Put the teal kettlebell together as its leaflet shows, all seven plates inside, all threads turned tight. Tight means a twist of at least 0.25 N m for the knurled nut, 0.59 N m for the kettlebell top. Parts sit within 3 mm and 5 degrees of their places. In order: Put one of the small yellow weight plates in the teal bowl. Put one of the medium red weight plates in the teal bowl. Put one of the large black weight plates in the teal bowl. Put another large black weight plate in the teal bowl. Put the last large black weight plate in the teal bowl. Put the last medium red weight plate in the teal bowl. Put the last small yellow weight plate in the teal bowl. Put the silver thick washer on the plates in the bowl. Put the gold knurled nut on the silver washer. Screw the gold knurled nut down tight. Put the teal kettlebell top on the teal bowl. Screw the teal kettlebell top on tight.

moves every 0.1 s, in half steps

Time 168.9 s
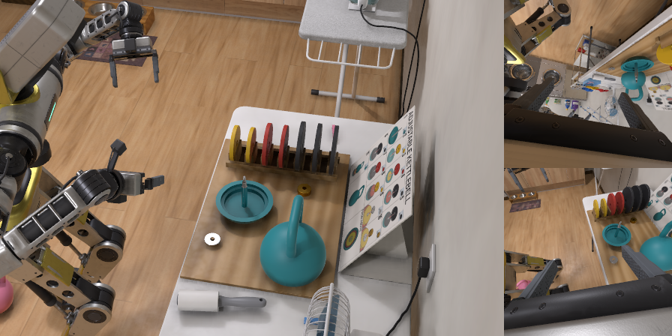C544 R430783539529560575596487474110e357773461 L413802655511562422599491506110e350809713

hold
R500496500 L500496500
R500484500e500484500 L500484500e500484500
R500468500e500466500 L500468500e498468499
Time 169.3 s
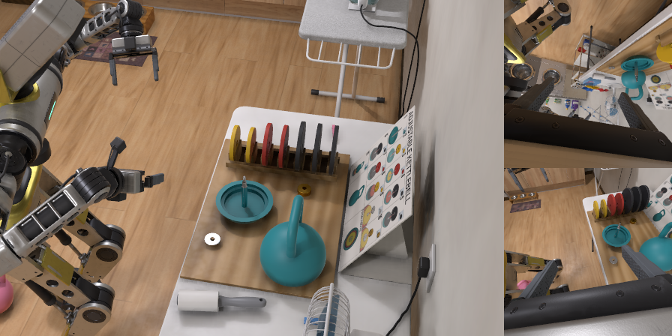C544 R430781539529560575596487474110e357772461 L413799655511562422599491506110e350807713

R500456500e500458500 L500456500e500456500
R500448500e504460500 L500450500e504452502
R500450500e504460500 L500450500e504454502
R500458500e500460500 L500456500e502458501
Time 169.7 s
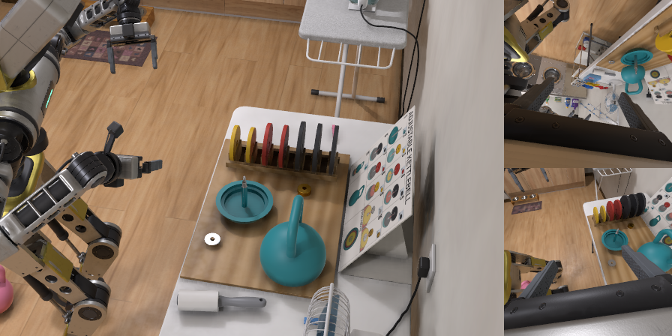C544 R430770539529560575596487474110e358763461 L413788655511562423599491507110e351797713

R500460500e500460500 L500460500e500460500
R500462500e500460500 L500462500e498462499
R500462500e500460500 L500462500e498462499
R500462500e498460499 L500462500e498462499
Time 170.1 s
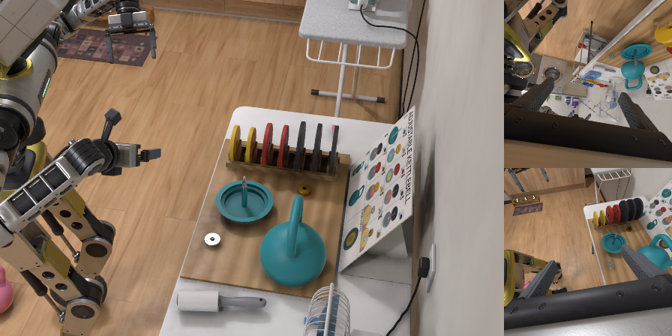C544 R430761539529560575596487474110e358754461 L413780655511562422599491507110e351789713

R500462500e498458499 L500462500e498462499
R500470500e496456500 L500470500e496466495
R500484500e496470500 L500484500e495478497
hold
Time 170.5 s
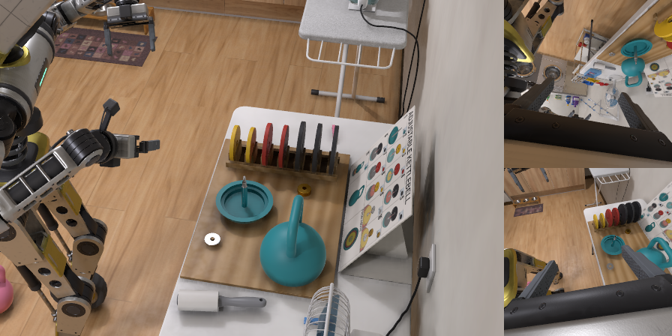C544 R430756539529560575596487474110e357745461 L413774655511562422599491506110e350781713

hold
hold
hold
hold
B500500504
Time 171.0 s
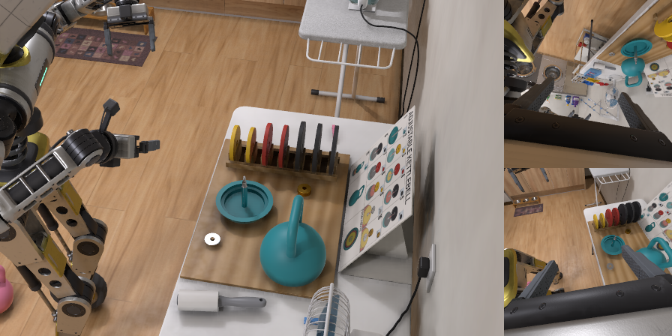C544 R430756539529560575596487474110e357746461 L413774655511562422599491507110e350781713

B500500514
L500500500 B500500529
R501500503 L499500502 B500500542
B500500554
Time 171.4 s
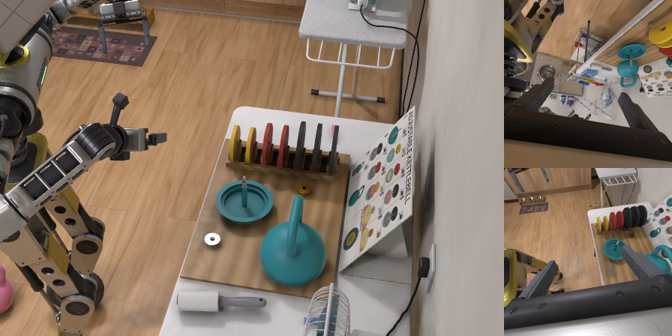C544 R434756547523560577597487482110e367746463 L408774660517562424599491514110e340781713

B500500563
B500500569
B500500572
B500500572
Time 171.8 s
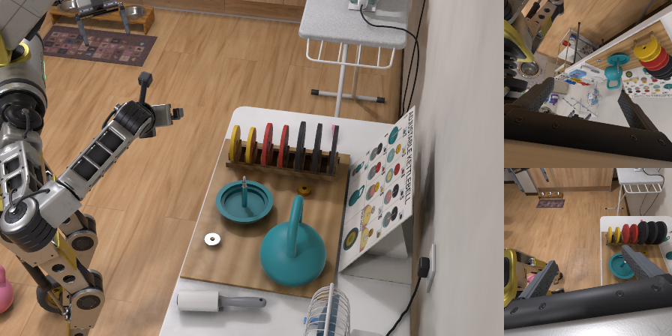C544 R441756567506560580599487502110e393746471 L392774673532562429593491534110e315782710

B500500570
B500500564
B500500556
B500500545
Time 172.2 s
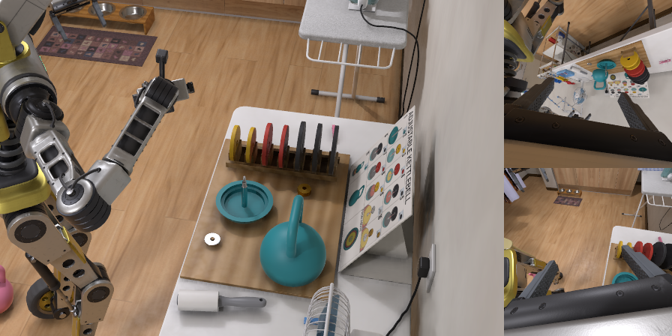C544 R444756587490560580597487522110e416746483 L375774681546562436585491552110e292782702

B500500533
B500500519
R501500498 B502500506
L501500498 B511500500
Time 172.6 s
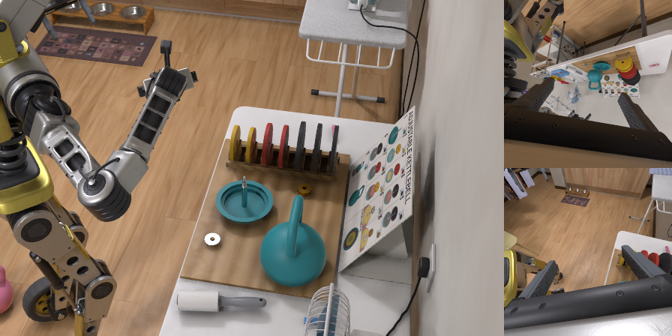C544 R444756594485560579595487528110e423746488 L369774683550562440581491558110e285782699

B524500499
L505502503 B538500500
B549500500
B556500500
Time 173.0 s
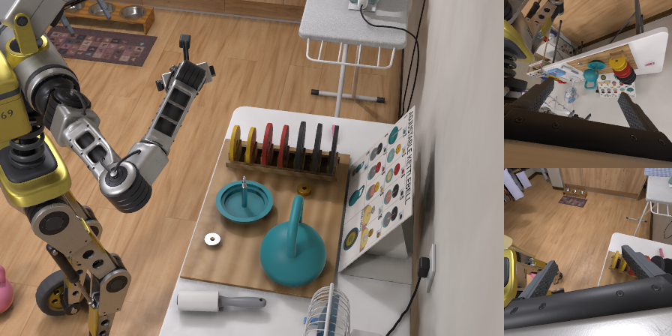C544 R457756601485560579595487528110e436746496 L382774690550562440581491558110e298782707

B559500500
R500500500 B559500500
B556500500
B548500500
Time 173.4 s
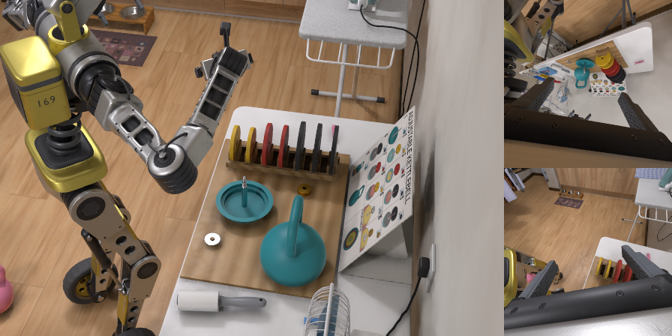C544 R480756614485560579595487528110e458746509 L405774704550562440581491557110e321781720

B538500500
B525500500
B511500500
B502500497
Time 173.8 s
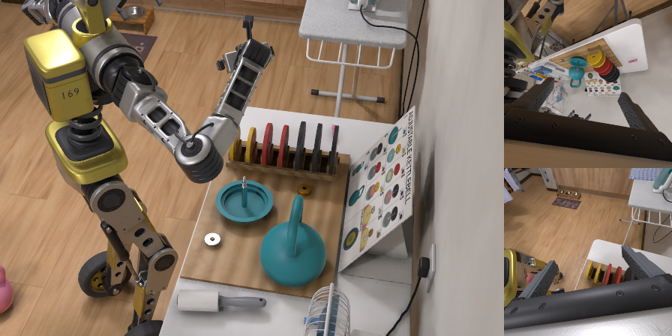C544 R491756621485560579595487528110e469746515 L416775710550562439581491557110e331781726

B499500489
B499500478
B500500468
R501500498 B500500459
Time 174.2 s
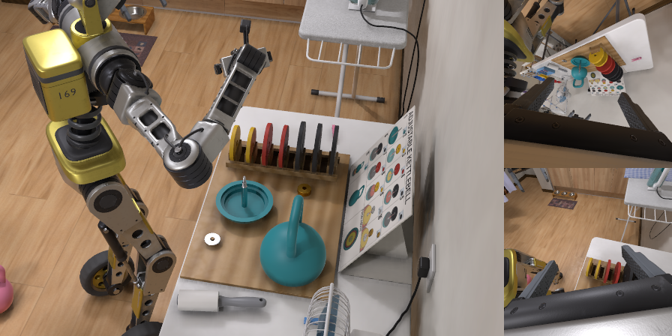C544 R490756614490560580597487522110e462746510 L420774708546562437585491552110e337781729

L501500498 B501500451
B501500443
B500500436
R499500497 B500500431
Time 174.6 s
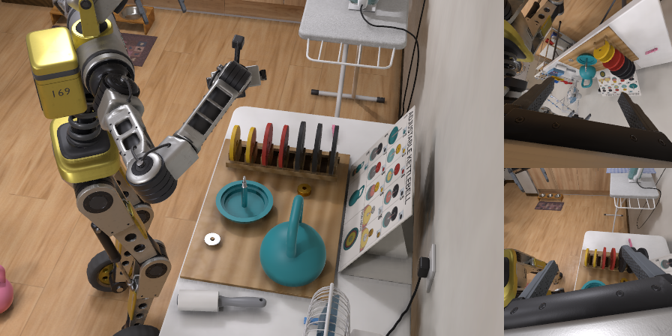C544 R488756596504560580599487505110e442746499 L435775701534562430592491537110e357781736

B500500427
L502500501 B500500424
B500500422
B500500421
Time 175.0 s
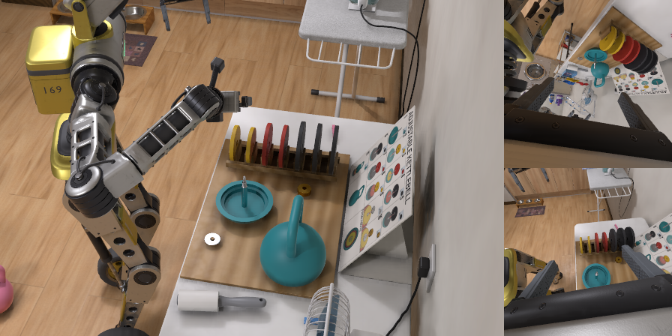C544 R480756574522560577598487482110e413745490 L453774688517562424598491515110e385781740

B500500421
B500500423
B500500426
B500500430
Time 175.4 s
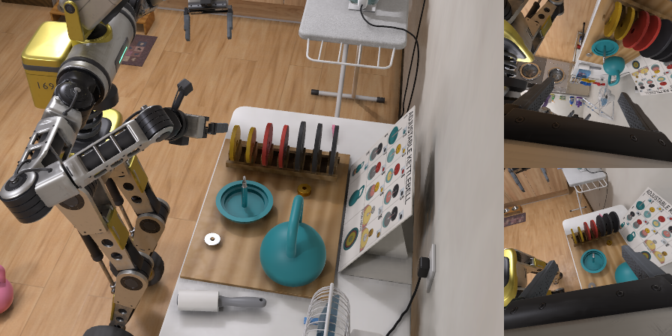C544 R468756555538560571592487462110e382745487 L466774672501562422599491494110e414781737

B500500435
B500500442
R502500501 B500500450
B500500458
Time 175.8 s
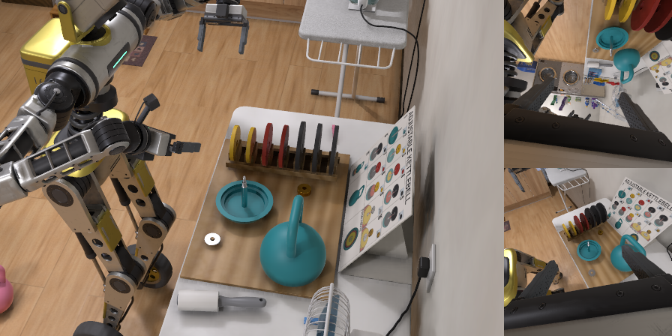C544 R454756540552560561582487444110e358745490 L476774655485562423596491473110e435781731

L499500502 B500500467
B500500476
B500500486
R501500503
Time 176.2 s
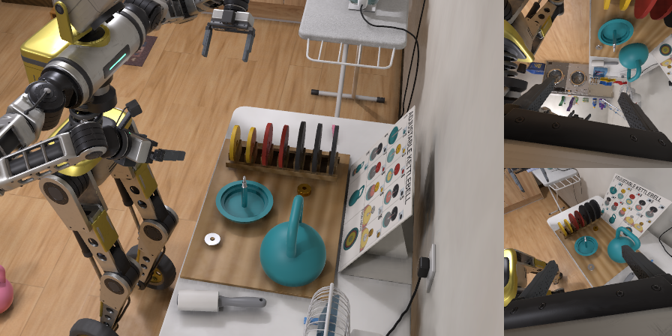C544 R447756535556560557577487438110e349745493 L478774648479562425594491466110e444781726

hold
R502500501
hold
hold
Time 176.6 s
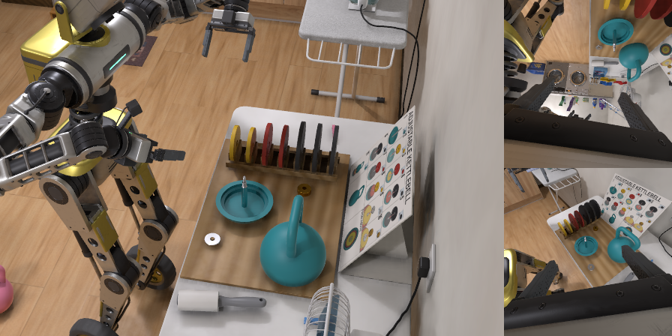C544 R448756535556560557577487438110e349746493 L478774648479562425594491466110e444781726

hold
hold
L499498497497500501500
L496492491494502503500
L491484482490504506500e505492503
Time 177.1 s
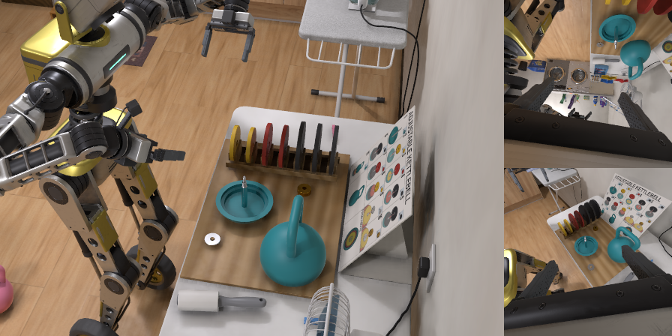C544 R448756535556560557577487438110e349746493 L478773647477559423593491465110e444782726

L488474476486504509500e506488505
L485466469480504512500e505490503
L483458464476504517500e508488502
L482448461471506521500e510486503
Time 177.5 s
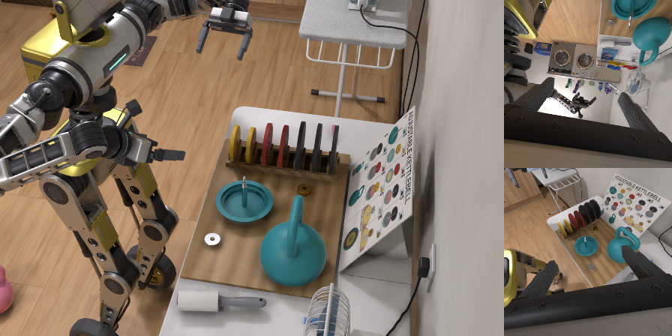C544 R448756535556560557577487438110e349746493 L474765639469544416593495463110e445779727

L485438460468504526500e512484504
L487432459465500532500e510482503
L495426459464498538500e512480504
L506420463465496545500e514478503
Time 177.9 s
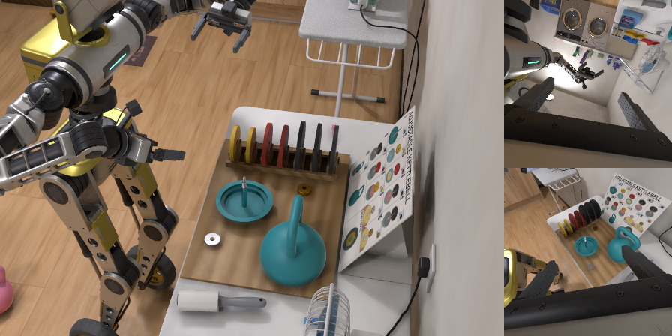C544 R448756535556560557577487438110e349746493 L472749630461512408592510463110e448774728

L519418467467492550500e514478503
L536422469468486556500e512476504
L555432472471482564500e512474504
L574446476477478569500e512472504
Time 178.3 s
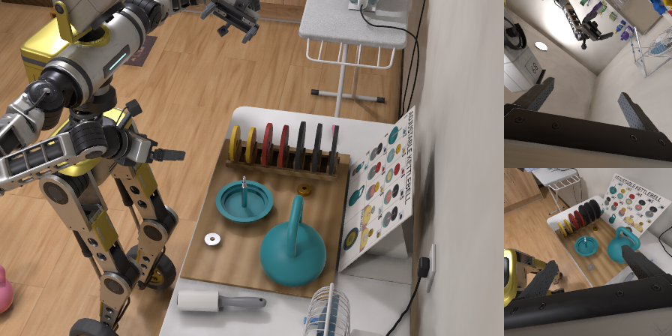C544 R448756535556560557577487438110e349746493 L482733624475476406584542467110e451768729

L591466478484472573500e513470500
L603490480491470577500e513472500
L610522483498468580500e510470503
L614552490504466583500e512466499
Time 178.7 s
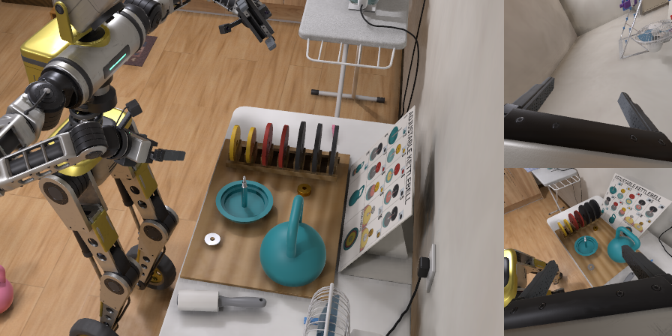C544 R448756535556560557577487438110e349746493 L504734620514468406552583480110e454761729

L608584496513464583500e508468502
L596610503519464584500e509470500
L575630512523466585500
L551646524529468583500
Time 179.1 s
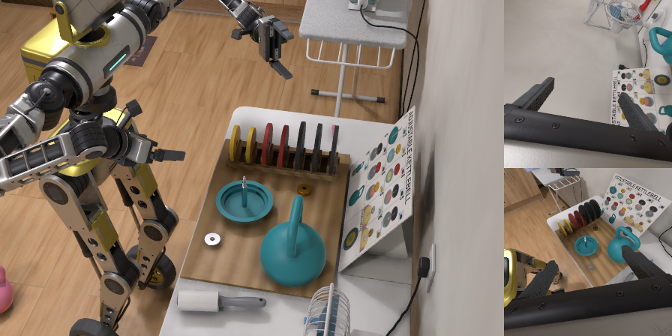C544 R448756535556560557577487438110e349746493 L523759622549503413494600501110e456754729

L527652535532470580500e503464499
L502652544536474578500e506468497
Re500498500 L477644551535478575500e504468497
L457630556534480572500e504468497
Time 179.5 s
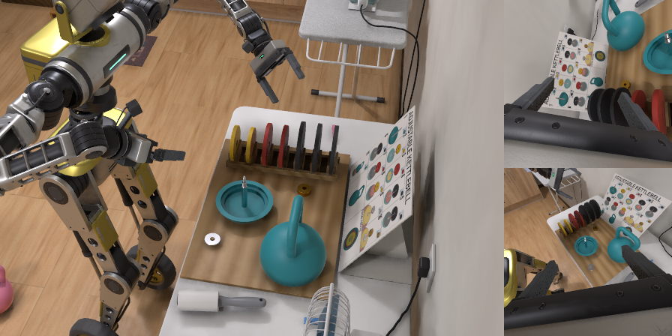C544 R448756535556560557577487438110e349746493 L522792632547553430438577517110e457747729

L444612559533482567500e505468496
L431596559530486563500e502472496
L426578556528488558500e502480496
L428558550525492551500e501482498
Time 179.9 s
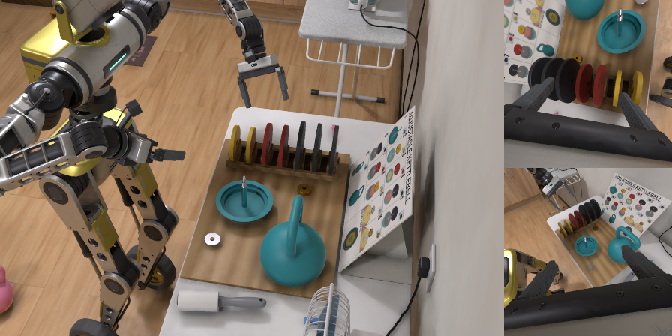C544 R448756535556560557577487438110e349746493 L509810642525581447411541522110e458741728

L431542545521494547500e502482496
L438530537515494540500e498484499
L447522531513494532500
L458514523512496524500
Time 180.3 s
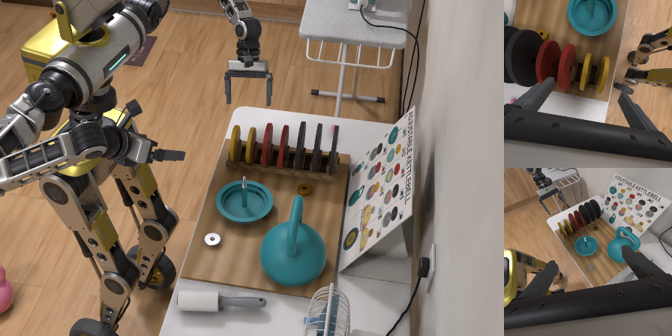C544 R448756535556560557577487438110e349746493 L494818652498591459402507520110e458737728

L471508516509498518500
L482504509503500511500
hold
hold
L500500500500500500500
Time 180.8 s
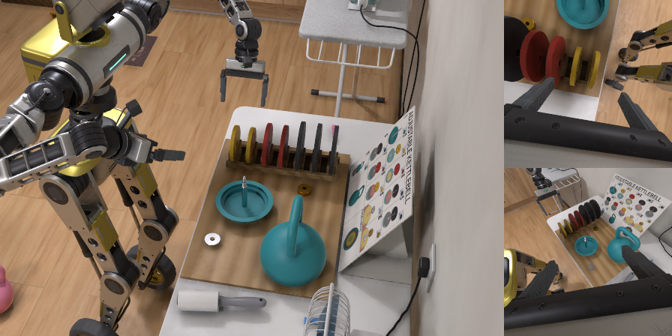C544 R448756535556560557577487438110e349746493 L491818653492592462402500520110e458736728

hold
L500500500500500500460
L497512496500500500460
L491526491500500500460
L489536487500500500461
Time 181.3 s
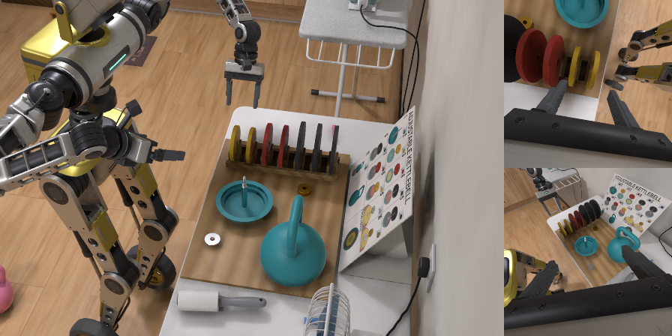C544 R448756535556560557577487438110e349746493 L490821652492592462402500520068e458740728

L487540486
L487540486500498500500
L489540487
L490542484
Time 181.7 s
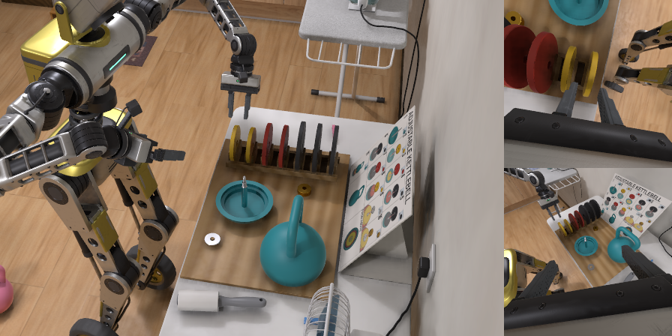C544 R448756535556560557577487438110e349746493 L487830649492592461402500519035e455759730

L491544482
L493542483
L495538484
L497522489
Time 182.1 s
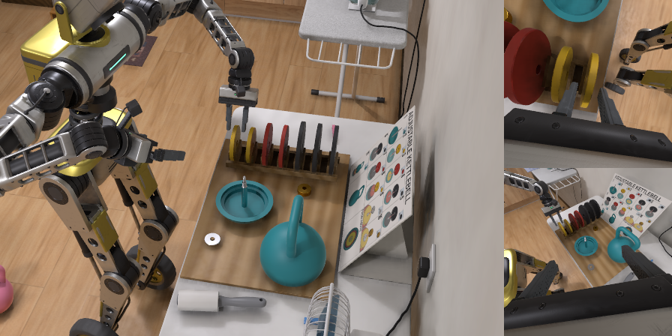C544 R448756535556560557577487438110e349746493 L485839646492592462402500519035e453773727

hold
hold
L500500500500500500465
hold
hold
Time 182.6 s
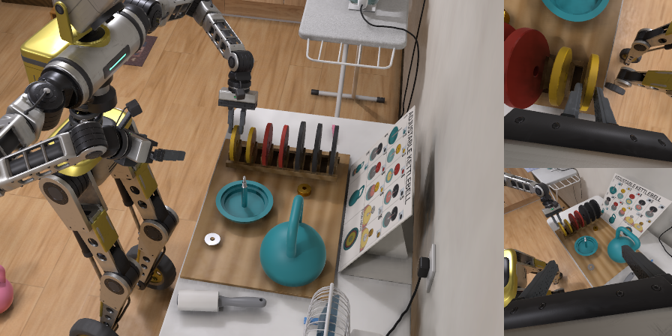C544 R448756535556560557577487438110e349746493 L485840645492592462402500519011e452774726

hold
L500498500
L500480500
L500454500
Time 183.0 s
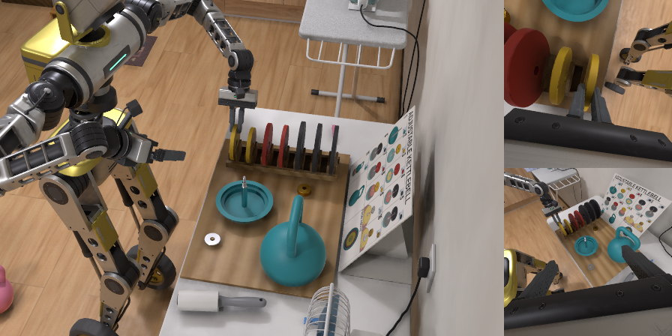C544 R448756535556560557577487438110e349746493 L485838645492592462402499519012e453773726

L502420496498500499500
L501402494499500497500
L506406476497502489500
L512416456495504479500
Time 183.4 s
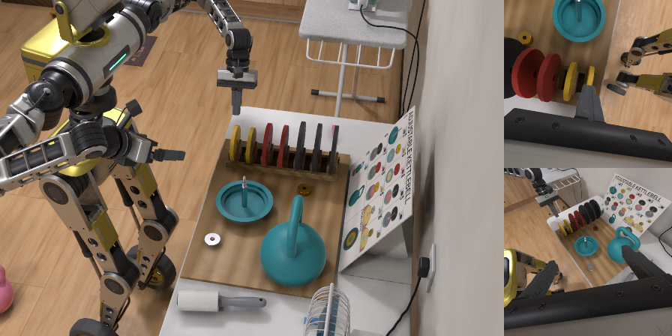C544 R448756535556560557577487438110e349746493 L486818641498592460402507520000e456762728

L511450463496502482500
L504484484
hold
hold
